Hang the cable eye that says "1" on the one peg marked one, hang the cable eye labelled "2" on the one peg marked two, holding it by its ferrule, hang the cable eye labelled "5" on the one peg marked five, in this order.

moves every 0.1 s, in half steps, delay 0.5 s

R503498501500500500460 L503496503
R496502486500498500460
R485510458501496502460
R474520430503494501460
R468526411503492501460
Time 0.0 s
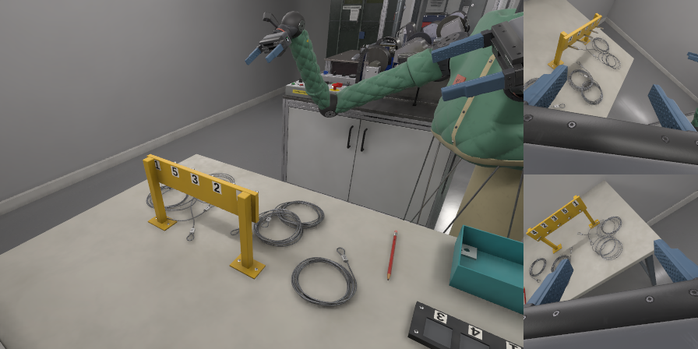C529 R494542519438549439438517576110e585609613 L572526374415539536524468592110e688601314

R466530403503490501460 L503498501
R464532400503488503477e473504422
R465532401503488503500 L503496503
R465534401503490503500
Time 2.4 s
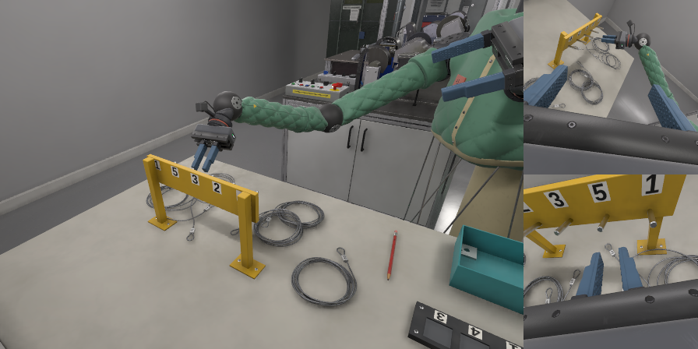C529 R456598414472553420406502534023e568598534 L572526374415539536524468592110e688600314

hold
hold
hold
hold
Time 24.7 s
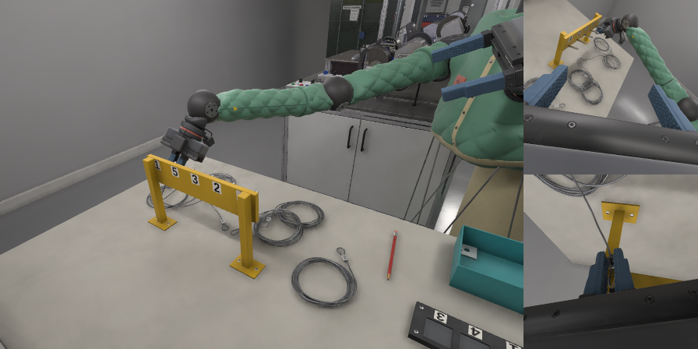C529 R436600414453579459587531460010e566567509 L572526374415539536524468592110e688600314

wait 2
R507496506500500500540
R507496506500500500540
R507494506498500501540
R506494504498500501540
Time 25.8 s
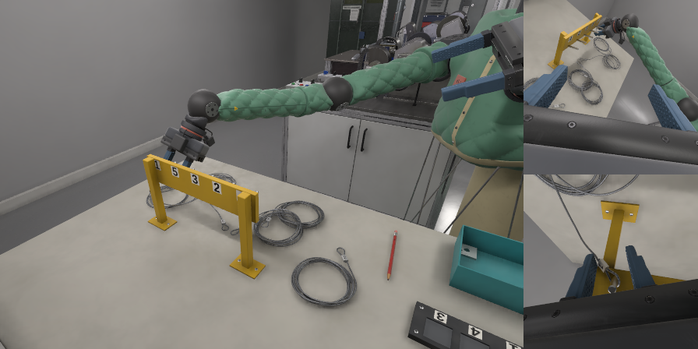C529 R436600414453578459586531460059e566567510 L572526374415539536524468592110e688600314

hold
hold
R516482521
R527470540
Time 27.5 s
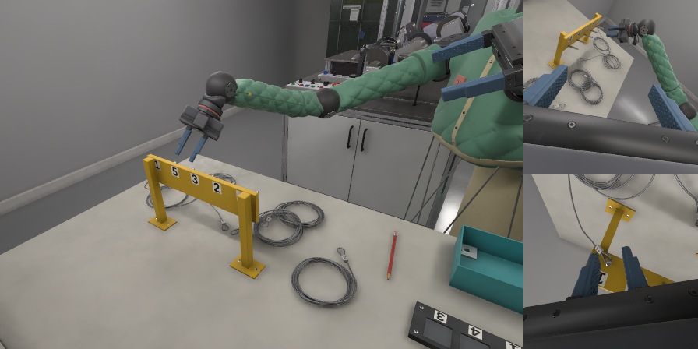C529 R446588426454571447586550492030e562584538 L572526374415539536524468592110e688600314

R515486504504468522500
R515488504505468524500
R516488501506468523500
R514490502506470523500
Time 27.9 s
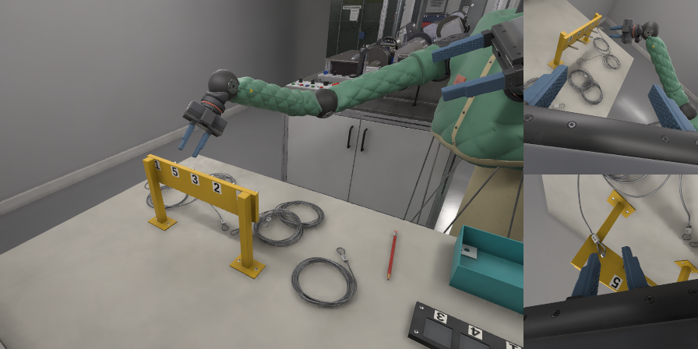C529 R448585427457567440577563514030e562585543 L572526374415539536524468592110e688601314

R514490502505470524500
R515492500505468524500
R515492500505468524500
R516492497506470526500
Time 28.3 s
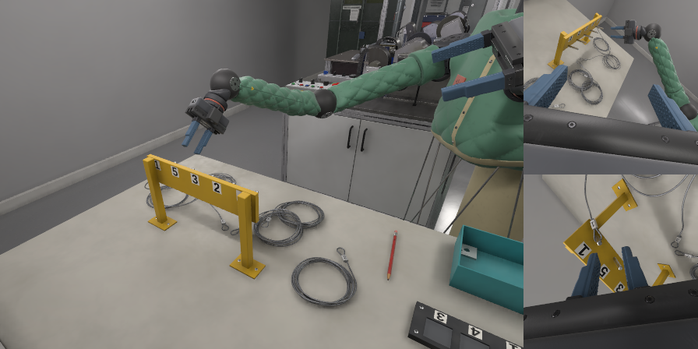C529 R451583428460562433560573533030e562587547 L572526374415539536524468592110e688601314

R516494497506470526500
R516496497506470526500
R514496498505472524500
R516498497506472526500
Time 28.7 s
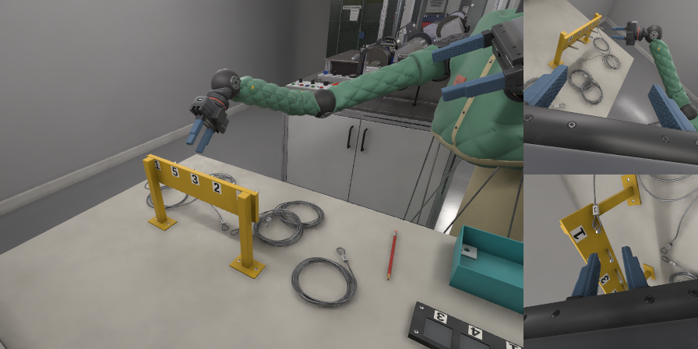C529 R453582428465559428541579545030e562587549 L572526374415539536524468592110e688601314

R516498497504472527500
R515502495505470529500e506508480
R515502495504472527500
R516502492504472527500
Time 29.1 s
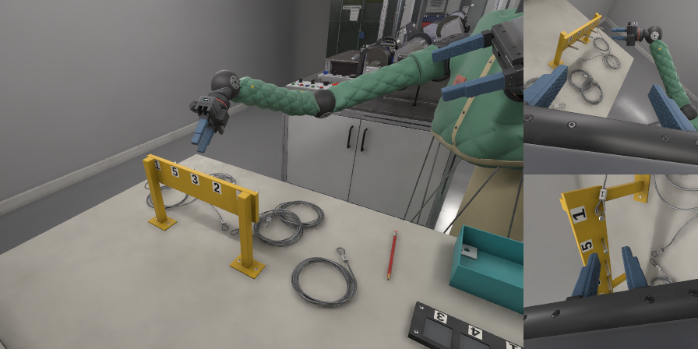C529 R456582426471556423511582555030e562588551 L572526374415539536524468592110e688601314

R516502492505472529500
R516506492504474527500
R516506492504472527500
R515508493503472530500
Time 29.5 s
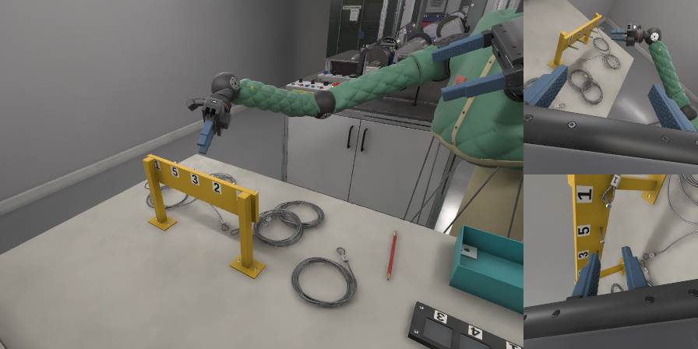C529 R459583425477554419484580558030e563590550 L572526374415539536524468592110e688601314

R514508491503474530500
R515512491503474530500
R515512491503474530500
R514514491503474530500
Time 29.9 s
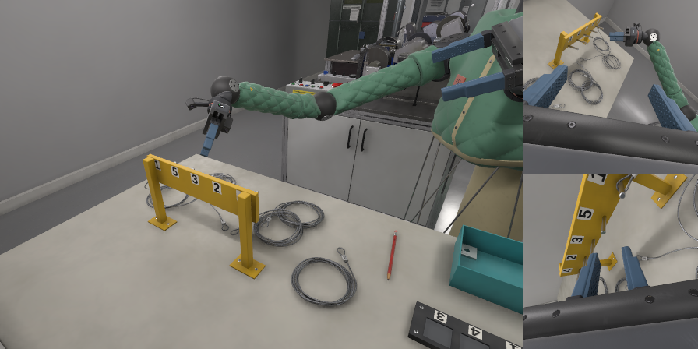C529 R462584423482552417458572554030e563591549 L572526374415539536524468592110e688601314

R514514491502474528500
R515514491503474530500
R513516490501474530500
R513518490501474530500
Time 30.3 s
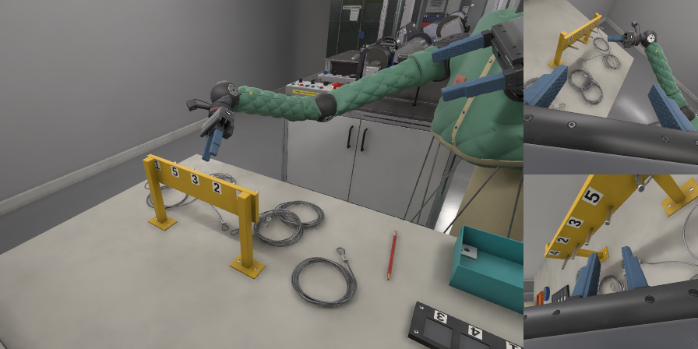C529 R464587421488551415434560545030e564592548 L572526374415539536524468592110e688601314

R513520490501474530500
R515518489501474530500
R514522487501474530500
R512522488500476529500
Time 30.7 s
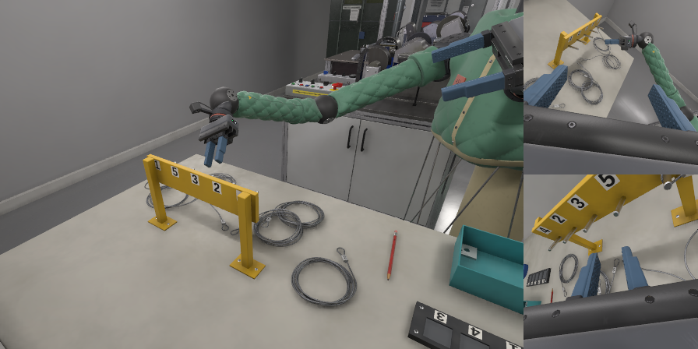C529 R467591419493550414416543532030e565593546 L572526374415539536524468592110e688601314

R510524489499476531500
R511534486499478527500
R512546479500484520500
R511554475501490511500
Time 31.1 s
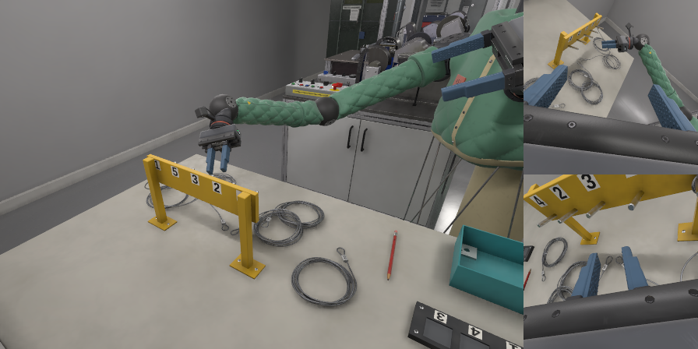C529 R469596416498550413404523515030e565594543 L572526374415539536524468592110e688600314

R508552479500496504500e513512452
R505536487
hold
R501498502
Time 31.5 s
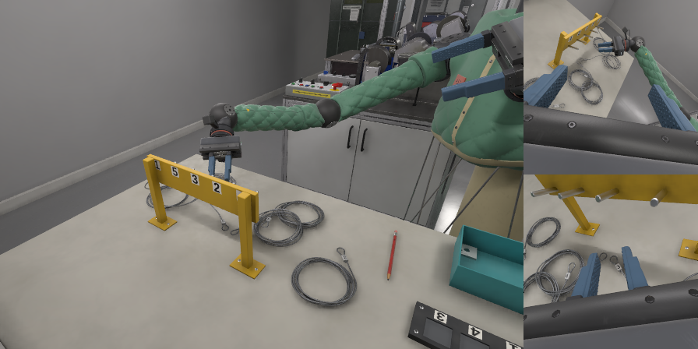C529 R471603413503550413400503499030e567596539 L572526374415539536524468592110e688600314

hold
R503496503500500500497
R502508495
R502530481
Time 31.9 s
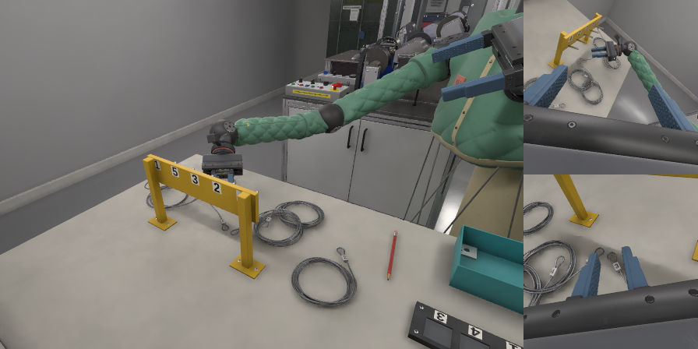C529 R472613408504550413400500496030e569599535 L572526374415539536524468592110e687600314

R503546474
R504548480501500502500
R503540492
R503532501
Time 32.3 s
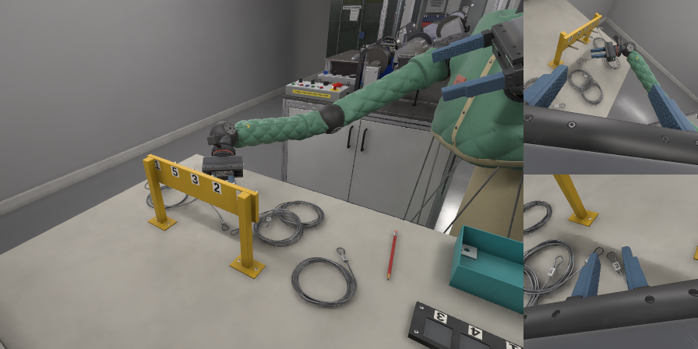C529 R472613408504550413400500496027e569599534 L572526374415539536524468592110e688600314

R503518503
hold
hold
R503496501500500500473
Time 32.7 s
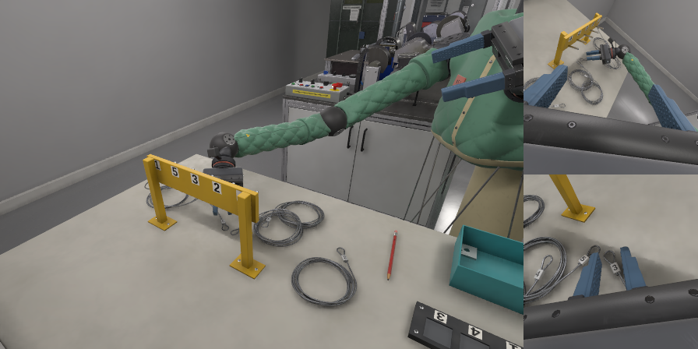C529 R472622404504550414400500496027e571600529 L572526374415539536524468592110e687600314

hold
hold
hold
hold
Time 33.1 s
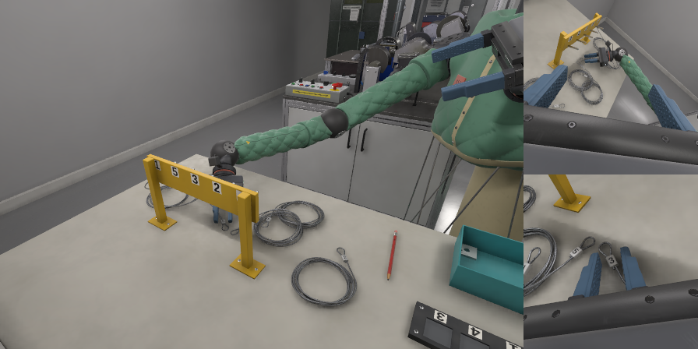C529 R472626404504550414400500496027e571601528 L572526374415539536524468592110e688600314

hold
hold
hold
hold
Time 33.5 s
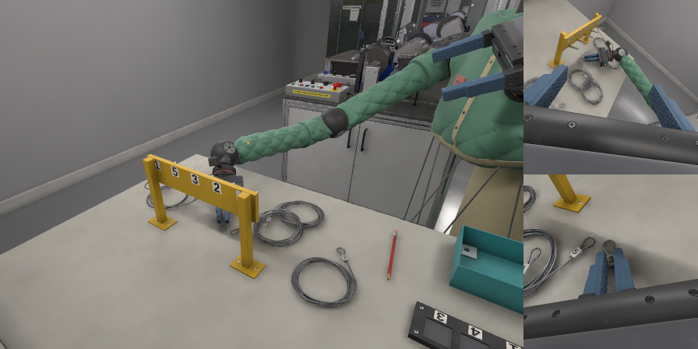C529 R472626403504550414400500496010e571601528 L572526374415539536524468592110e688600314

hold
hold
R502496504
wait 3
R495482504498502501500
R488470503498506501500
R477466502498512501500
R469472499498516501500
R462482498498520501500
R460488494498520501500
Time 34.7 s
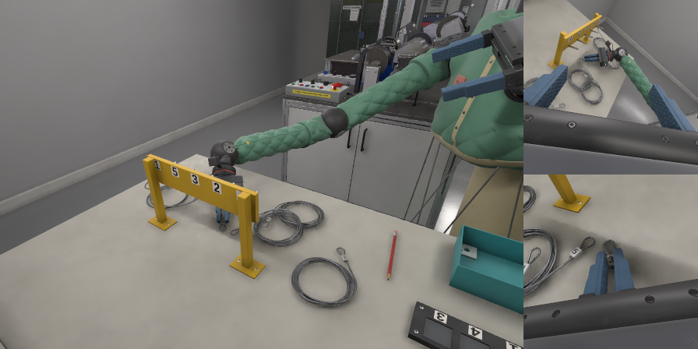C529 R471626404503550413400500496010e571601528 L572526374415539536524468592110e688600314

R458498491498520501500
R461502487498520501500
R466506483498520501500
R471510480498518501500
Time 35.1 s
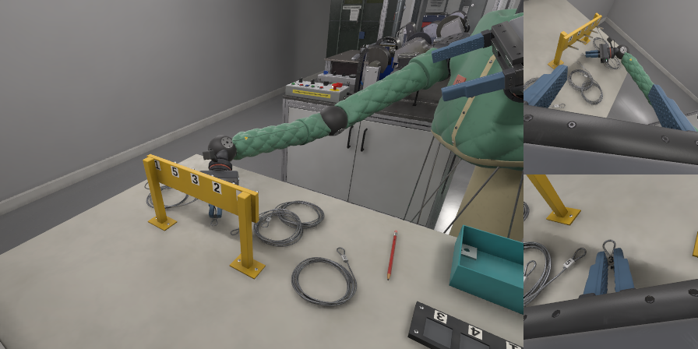C529 R465621403494549413400499506010e570598527 L572526374415539536524468592110e688600314

R478514481
R488516484500504500520
R498508492
hold
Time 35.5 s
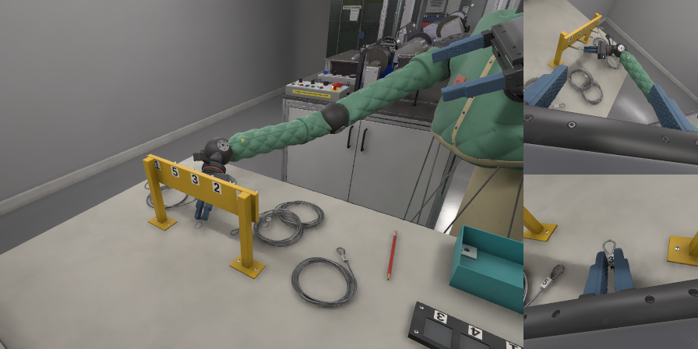C529 R457622401484548414402500518010e569594523 L572526374415539536524468592110e688600314

hold
R508492507
hold
hold
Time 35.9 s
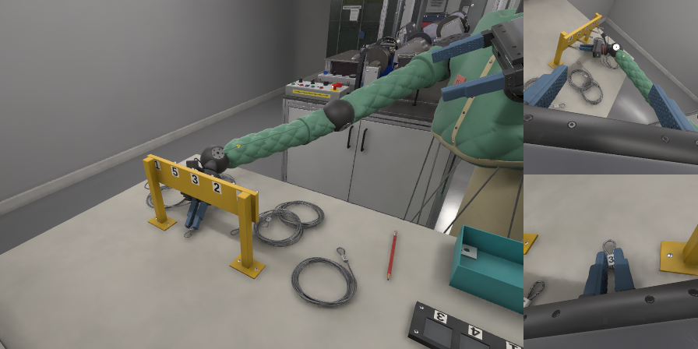C529 R452626396479547414403500524030e571587511 L572526374415539536524468592110e687600314

hold
hold
R509476524
R515460542
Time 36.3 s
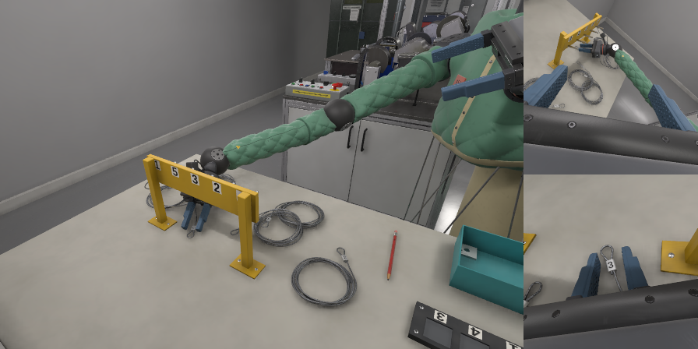C529 R452626396479547415403500524030e571587511 L572526374415539536524468592110e688600314

R522444556502500499500
R534426555504498500500e490522573
R555418547508494498500
R574418532513488499500
R588424510513486499500
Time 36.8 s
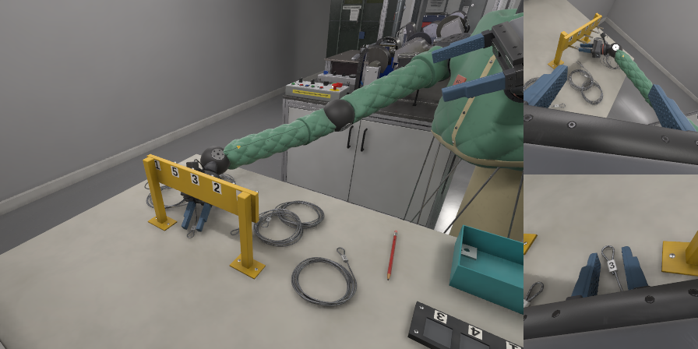C529 R452624398479548415403500524030e570592519 L572526374415539536524468592110e687600314

R594436494513488499500
R600448482510488498500
R604454476508488498500
R609464469508486498500e503504492
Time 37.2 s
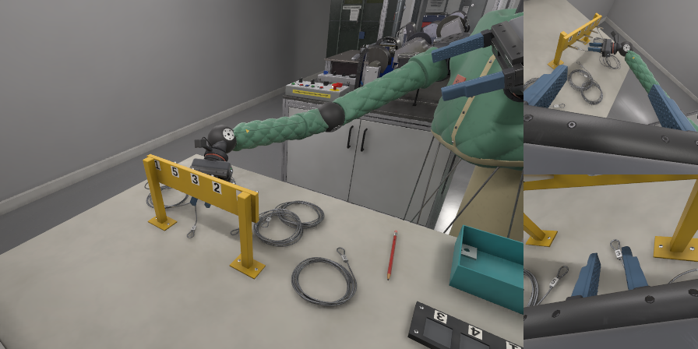C529 R461610408481552417402499522030e567596538 L572526374415539536524468592110e688601314

R608470463508488498500
R610476458505488497500
R609482458504488498500
R608492457504488498500
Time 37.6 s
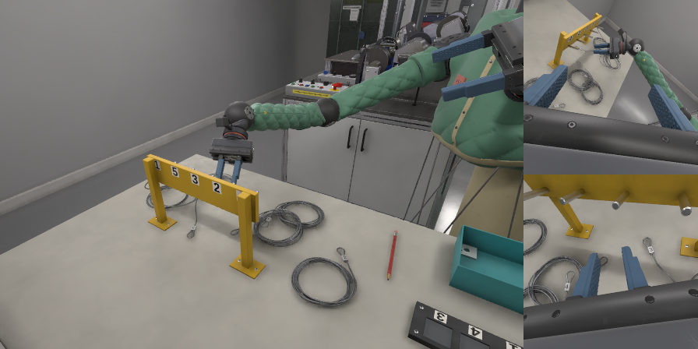C529 R480598406487558420401498514030e565595546 L572526374415539536524468592110e688600314

R605496456504488498500
R605504451502488499500e512518464
R604508449500488500500e516526459
R602522448502488499500
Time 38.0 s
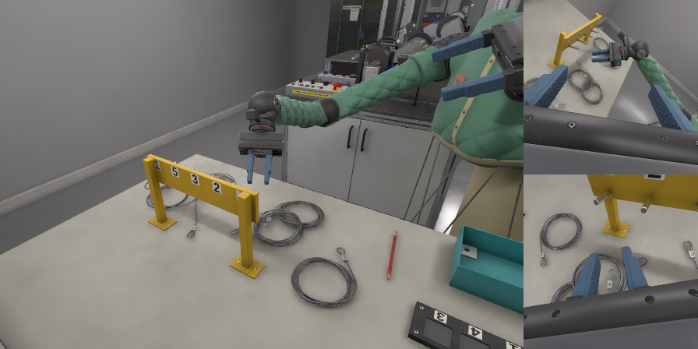C529 R502593399494562422400499506030e566597546 L572526374415539536524468592110e688600314

R597532448501486497500
R587546451499488498500
R568558455
R546560466500498500500
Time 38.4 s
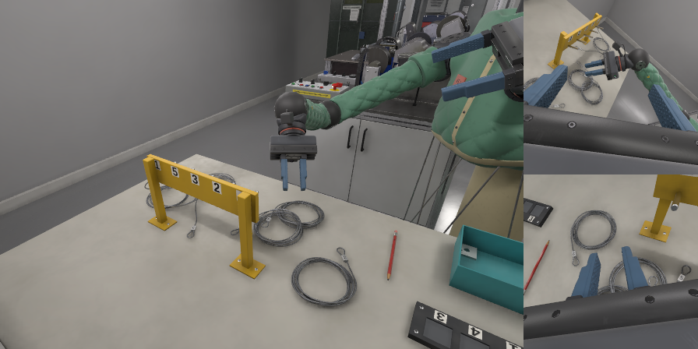C529 R523594389501564423400499498030e568600541 L572526374415539536524468592110e688600314

R528554474
R512536488
hold
hold
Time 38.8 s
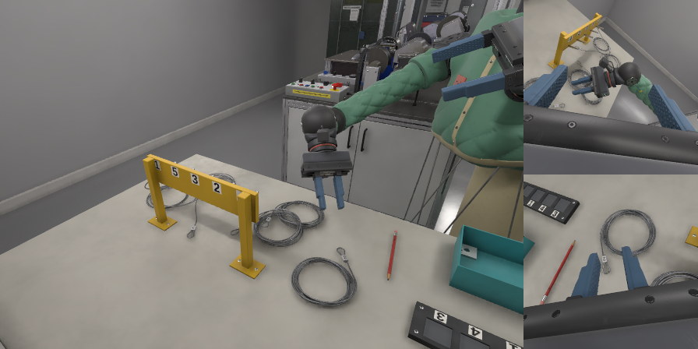C529 R541602378507564424400500490030e572607535 L572526374415539536524468592110e688600314

hold
hold
R502520490500498500492
R501542479
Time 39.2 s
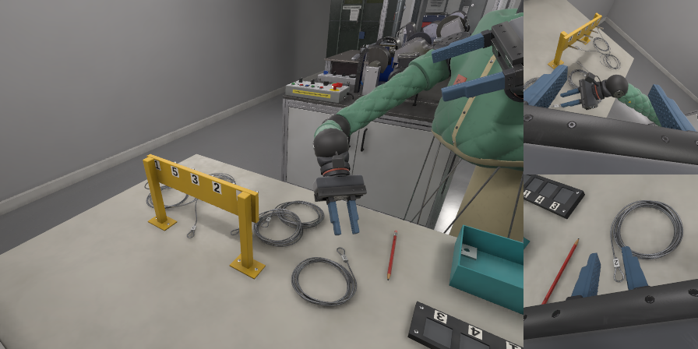C529 R546613373508564424401500490030e575610533 L572526374415539536524468592110e687600314

R504552480500498500500
R503548488
R503538497e517520483
R503528501e516518486
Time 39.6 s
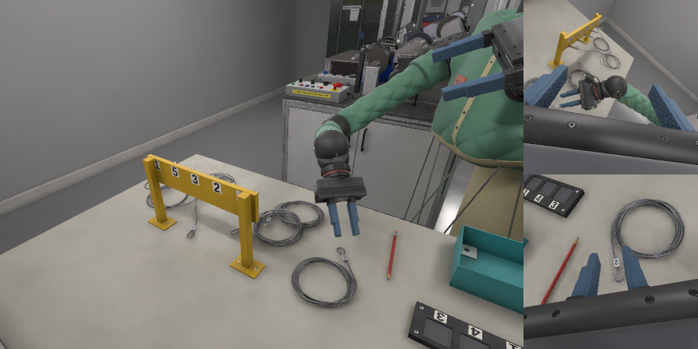C529 R546614372508564424401500489030e575610532 L572526374415539536524468592110e688600314

R503512503
hold
hold
R501496502500500500478
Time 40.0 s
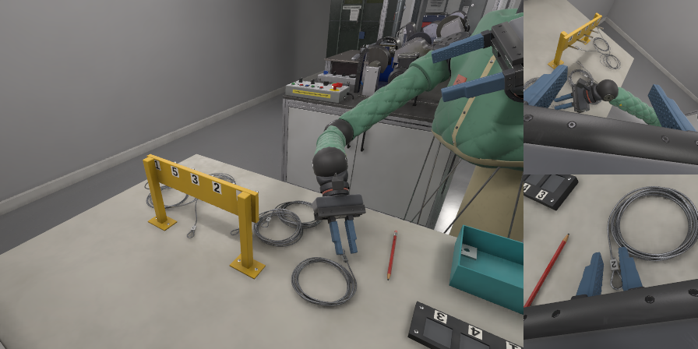C529 R546625369509564424401500488022e578614529 L572526374415539536524468592110e687600314

hold
hold
hold
hold
hold
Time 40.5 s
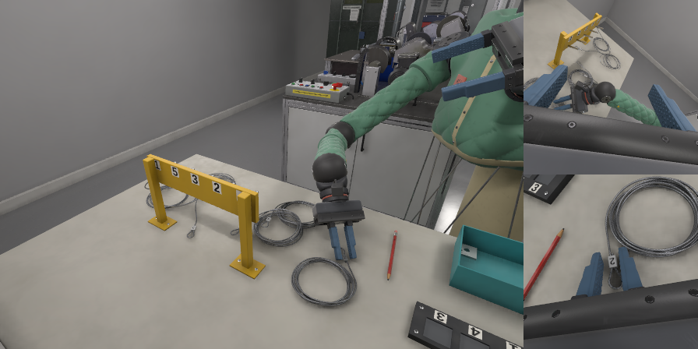C529 R546627369509564424401500488022e579616529 L572526374415539536524468592110e688600314

R501474502
R501450502
R497424503501498502500
R494412507500496504500
R489414510499490516500
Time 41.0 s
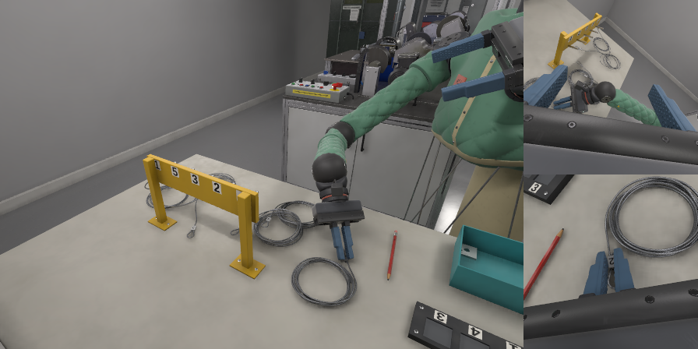C529 R546627369509564424401500488010e579616529 L572526374415539536524468592110e688600314

R487428510497482526500
R485438511497478532500
R483440515495480533500
R481444516497480532500e483466501
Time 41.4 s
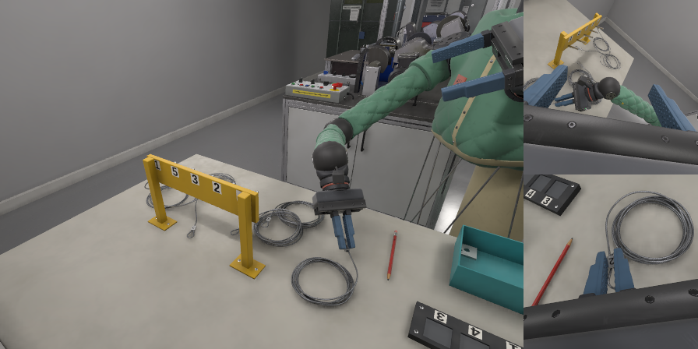C529 R545613370509565424401499487010e575609529 L572526374415539536524468592110e688600314

R479444516498478534500e485466500
R477448517498478534500
R473452522498480534500
R470456525500480533500
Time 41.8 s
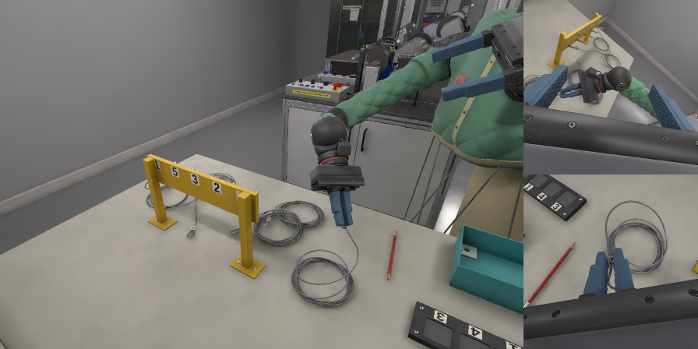C529 R543602371506565424405481476010e571602530 L572526374415539536524468592110e688600314

R468458526502480532500
R468462526502478532500
R466466527502478532500
R462470528502480532500
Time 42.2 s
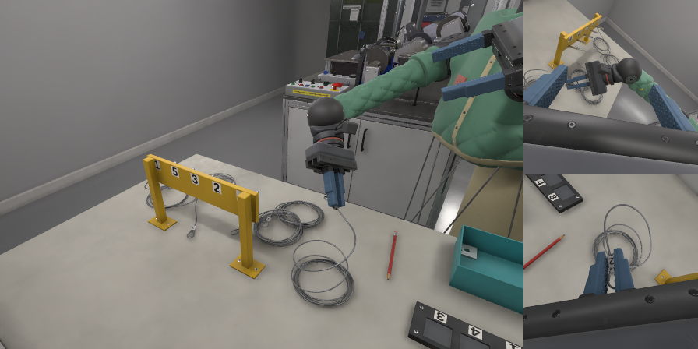C529 R537591375502565424419457461010e566592534 L572526374415539536524468592110e688600314

R462474528502480532500
R462478528503480534500
R462480531504478533500
R462486531506478532500
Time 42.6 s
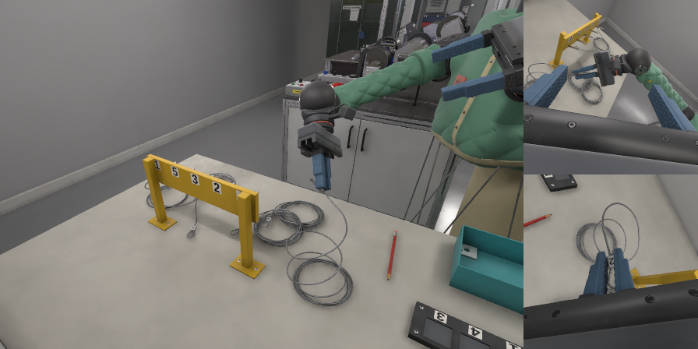C529 R529583380498566425438440450010e562585538 L572526374415539536524468592110e688600314

R461488529506480532500
R462492527506478532500
R462494527506478532500
R462498527507480530500
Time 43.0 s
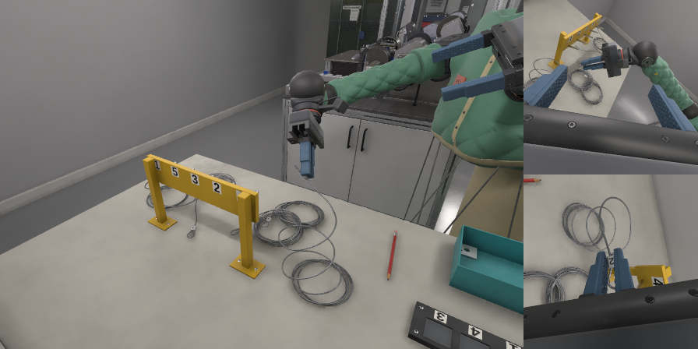C529 R521579386494566425462430440010e560579543 L572526374415539536524468592110e688600314

R463500526508480532500
R466504522508478532500
R465506520510478531500
R465508520512478530500e499494489
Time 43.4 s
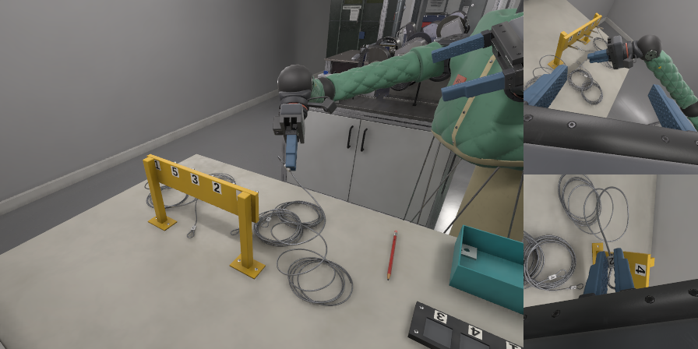C529 R513578391490568427488427433010e558574547 L572526374415539536524468592110e688600314

R470510516511478528500
R471514513511478528500
R471514513512478530500
R476514511513476529500
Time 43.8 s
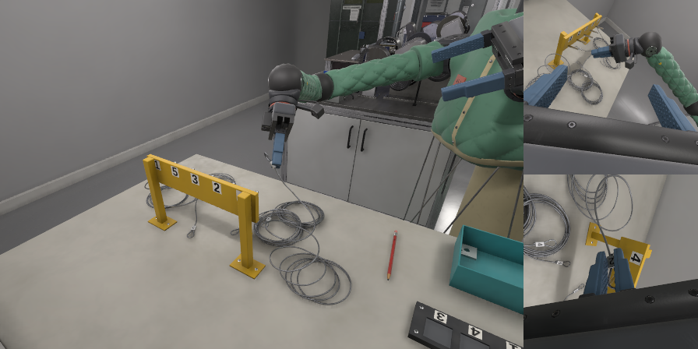C529 R504580395486570430515432429010e557570549 L572526374415539536524468592110e688600314

R477516508515476528500
R479516503514476526500
R480518500514476526500
R481520498514478525500
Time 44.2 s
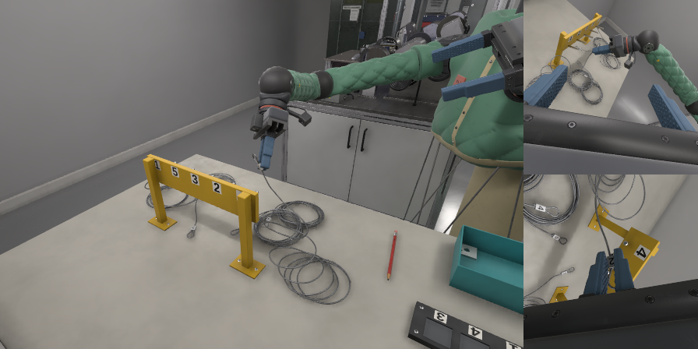C529 R498583398482572433540443428010e557568549 L572526374415539536524468592110e688600314

R481522493512482521500
R480522485508490512500
R482522480
R489512485
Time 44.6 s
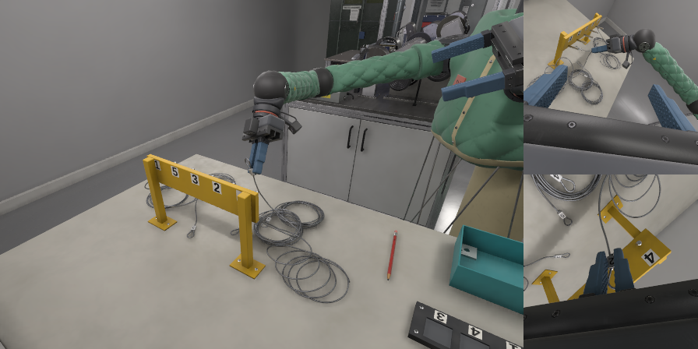C529 R493588399480575438561460432010e557565547 L572526374415539536524468592110e688600314

R496502495
hold
hold
R503496503
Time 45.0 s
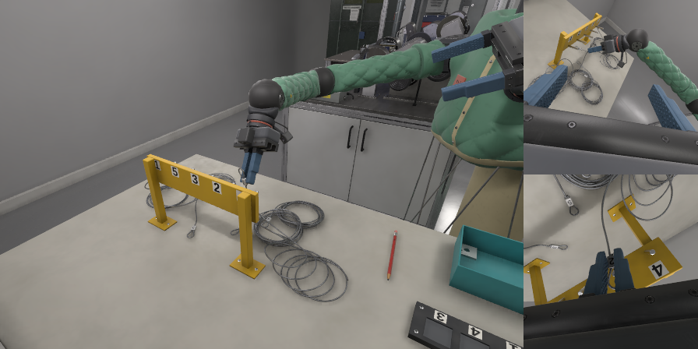C529 R489593395478577440571470436010e557565541 L572526374415539536524468592110e688600314

R503498501
R498500496496500502500
R497500493493500503500
R495502489491502504500
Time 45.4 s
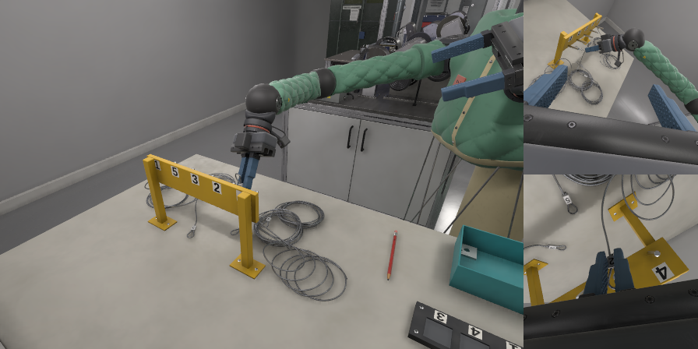C529 R488594394477577440570471435010e557565540 L572526374415539536524468592110e687600314

R492504488493502503500
R491506485
R488508479
R488510475
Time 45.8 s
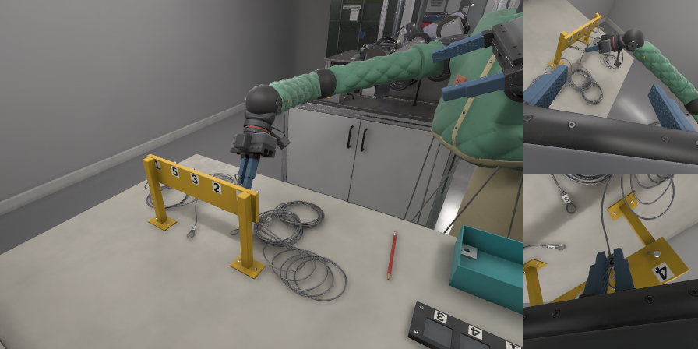C529 R487594393477575439571470436010e558566540 L572526374415539536524468592110e688600314

R485512476
R485510478
R487510482
R495504489
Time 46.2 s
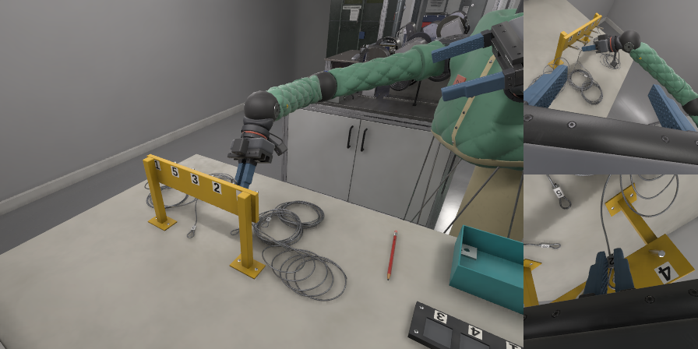C529 R485596390475573437571469437010e558568536 L572526374415539536524468592110e688600314

hold
hold
hold
R503496501500500500540
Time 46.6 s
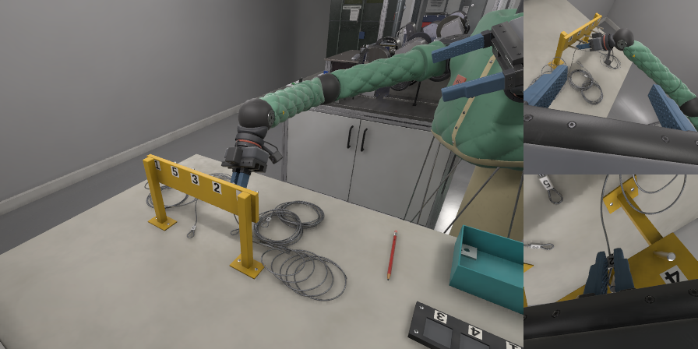C529 R481600385476573437571469437010e560568529 L572526374415539536524468592110e687600314

R503496501500500500540
R503496501500500500540
R502496504500500500524
hold
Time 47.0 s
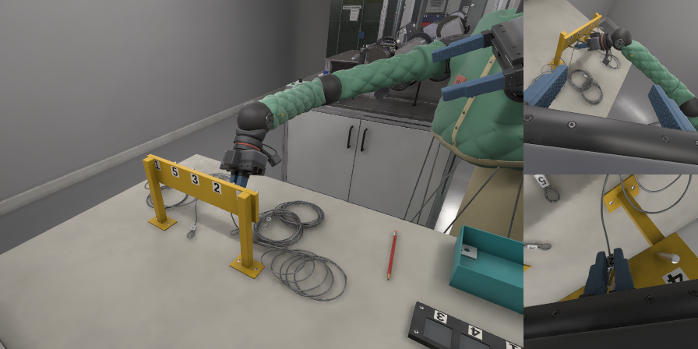C529 R481600384475573437571469436010e560568528 L572526374415539536524468592110e687600314

hold
hold
hold
R518480525
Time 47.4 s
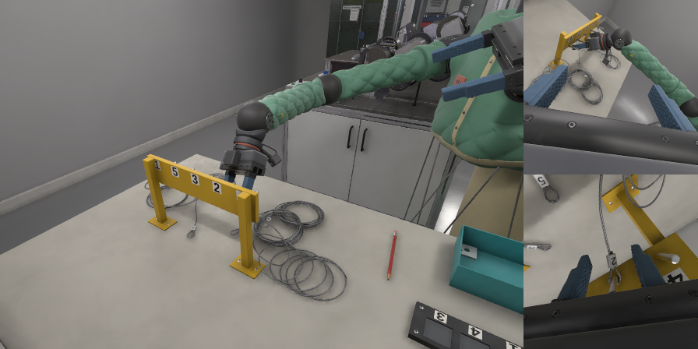C529 R481600384476573437571469436062e560568528 L572526374415539536524468592110e688600314

R533464547498502501500
R537452560497506497500
R535454552494512492500
R525464535490520487500e499512531 L503496501
R517476523485528483468
R513484514484530481500
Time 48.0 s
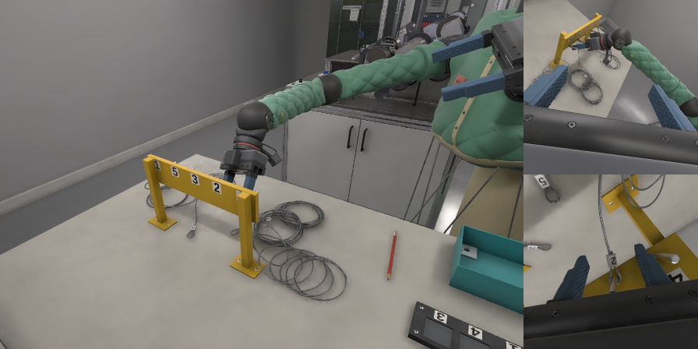C529 R483598387475573437570469436062e559567535 L572526374415539536524468592110e687600314

R509482515484530481500
R511480515484530479500
R509480515484530479500
R509482514484530481500
